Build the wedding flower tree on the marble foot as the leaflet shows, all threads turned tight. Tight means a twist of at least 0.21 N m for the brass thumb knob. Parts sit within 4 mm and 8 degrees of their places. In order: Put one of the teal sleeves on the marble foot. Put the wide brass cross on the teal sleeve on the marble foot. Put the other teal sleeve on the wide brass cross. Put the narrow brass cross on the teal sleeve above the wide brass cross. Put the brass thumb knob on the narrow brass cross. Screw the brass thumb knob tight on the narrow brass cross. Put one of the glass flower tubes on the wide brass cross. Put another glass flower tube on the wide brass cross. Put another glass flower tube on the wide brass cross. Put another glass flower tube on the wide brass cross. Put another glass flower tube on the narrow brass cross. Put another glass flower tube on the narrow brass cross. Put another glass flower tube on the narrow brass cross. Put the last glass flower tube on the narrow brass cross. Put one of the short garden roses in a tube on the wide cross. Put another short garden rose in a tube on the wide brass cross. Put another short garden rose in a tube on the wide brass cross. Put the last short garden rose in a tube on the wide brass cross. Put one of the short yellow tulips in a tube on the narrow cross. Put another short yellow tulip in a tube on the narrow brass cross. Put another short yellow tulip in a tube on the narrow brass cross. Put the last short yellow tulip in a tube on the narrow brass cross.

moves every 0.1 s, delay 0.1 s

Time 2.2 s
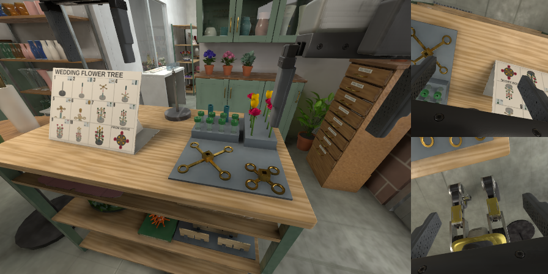C533 R541521294500600500598500479110e598478252 L453504329500600500402500521110e412476277 E512532

hold
R500498500 L500498500
R500494500e500494500 L500493500e500494500
R500487500e500486500 L500487500e499486500
R500481500e500480500 L500481500e499480500
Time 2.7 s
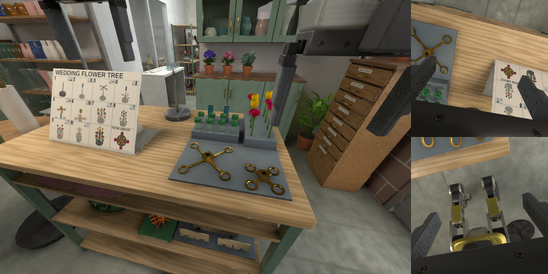C533 R541520294500600500598500479110e598478252 L453503329500600500402500521110e412476277 E512532

R500477500e500478500 L500477500e501478500
R500474500e499478500 L500474500e502477500
R500474500e499478500 L500474500e502477500
R500477500e499478500 L500477500e501478500
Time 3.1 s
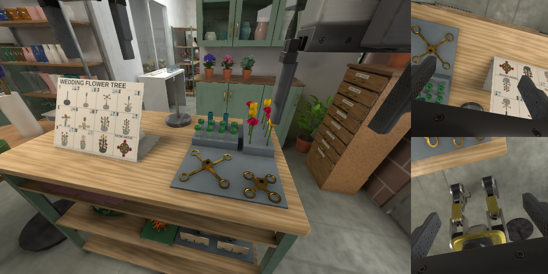C533 R541519294500600500598500479110e597478252 L453502329500600500402500521110e412475277 E512532

R500479500e500479500 L500479500e500479500
R500479500e500479500 L500480500e500479500
R500479500e500479500 L500479500e500479500
R500480500e500479500 L500479500e500479500
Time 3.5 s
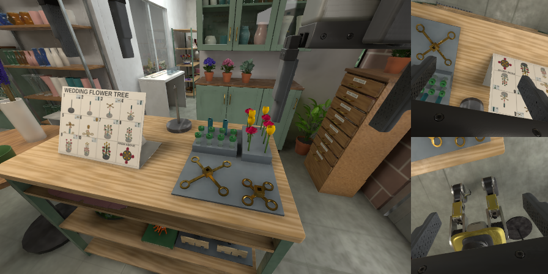C533 R541519294500600500598500479110e597478252 L453502329500600500402500521110e412475277 E512532

R500480500e500479500 L500480500e500479500
R500479500e500479500 L500480500e500479500
R500479500e500479500 L500480500e500479500
R500480500e500479500 L500479500e500479500
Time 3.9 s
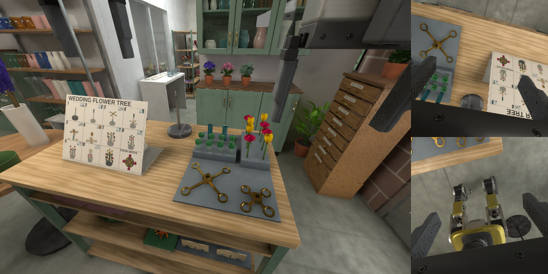C533 R541519294500600500598500479110e597478252 L453502329500600500402500521110e412475277 E512532

R500480500e500479500 L500480500e500479500
R500482500e501480500 L500482500e498480500
R500487500e502482501 L500487500e497483500
hold
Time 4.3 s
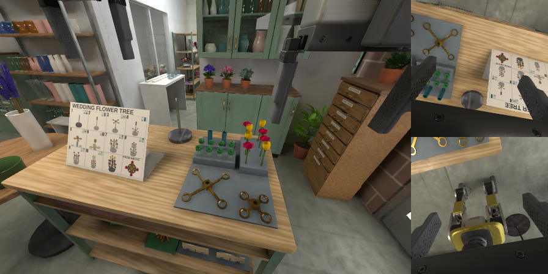C533 R541520294500600500598500479110e598478252 L453503329500600500402500521110e412476277 E512532

R500499500
L500500500
hold
hold
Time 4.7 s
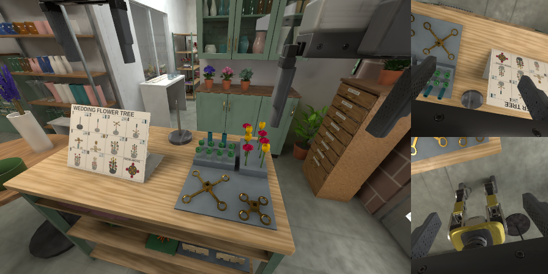C533 R541521294500600500598500479110e598478252 L453504329500600500402500521110e412476277 E512532

hold
E489501
E465503
E433505
E400507
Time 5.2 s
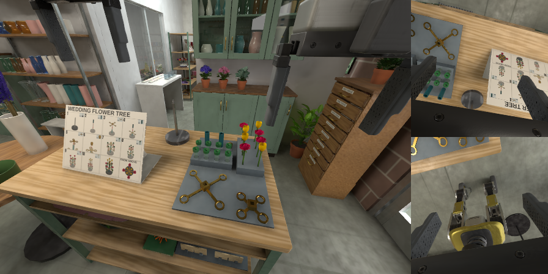C533 R536520297500600500599500486110e596478259 L446503325500600500401500514110e408475270 E508533

E373509
E355511
E346512
E349511
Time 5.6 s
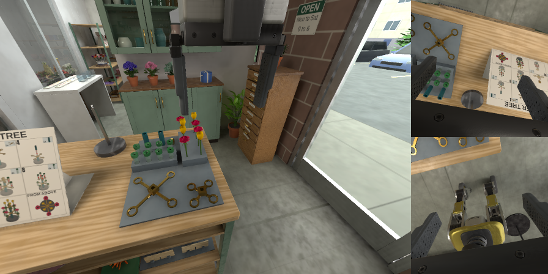C535 R496520305500600500592500538110e568477303 L405503284500600500408500461110e401475217 E477535

E363510
E387508
E419506
hold
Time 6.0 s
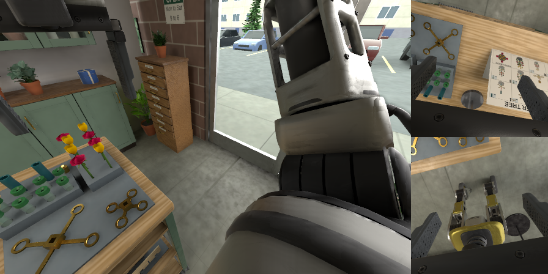C538 R456519291500600500557500582110e518476327 L391502224500600500443500418110e424474165 E444537

hold
hold
hold
hold
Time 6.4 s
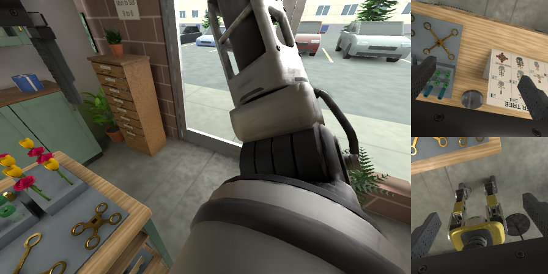C538 R450519286500600500547500588110e507476329 L393502211500600500453500412110e432474157 E438538

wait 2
E502500
E517502
E542505
E573508
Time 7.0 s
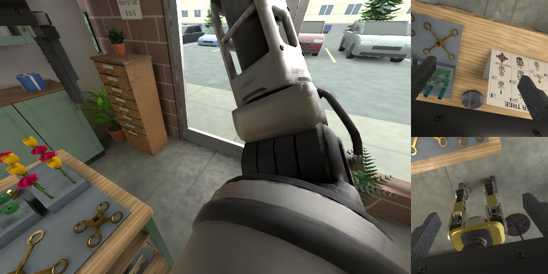C538 R453518289500600500553500585110e513476328 L392501218500600500448500415110e427474161 E442538

E603511
E629514
E649516
E661518
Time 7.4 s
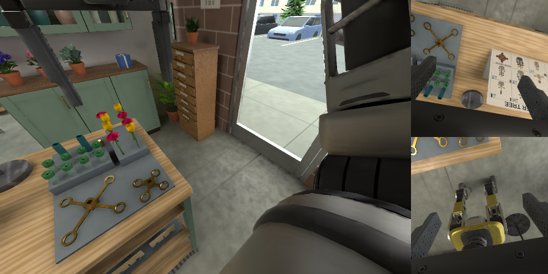C542 R487517306500600500587500550110e558475312 L399500273500600500413500450110e403472206 E470541

E665518
E660517
E646516
E625513
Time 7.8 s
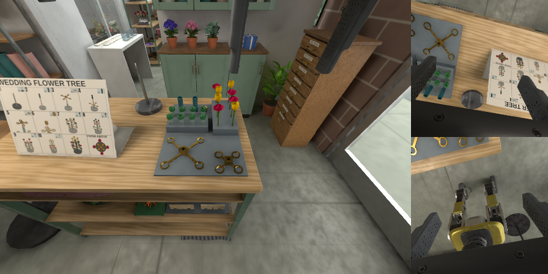C546 R538516299500600500599500483110e596474259 L449499329500600500401500516110e410471275 E509546

E597511
E564507
hold
hold
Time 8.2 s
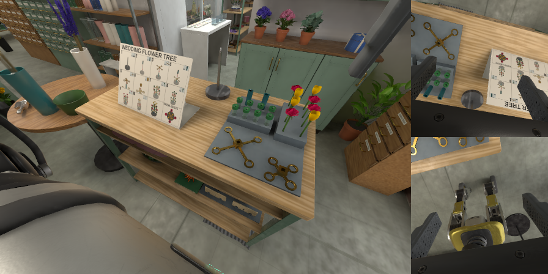C548 R558515284500600500587500451110e600473226 L484498342500600500413500549110e429470304 E529548

hold
hold
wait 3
B500500499
B500500495
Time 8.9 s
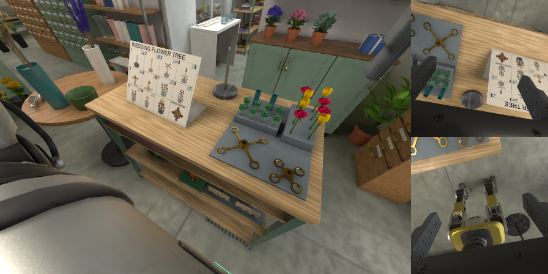C548 R559515283500600500587500450110e600473225 L486498343500600500413500550110e431470305 E530548

B500500489
B500500482
B500500476
L501500500 B500500471
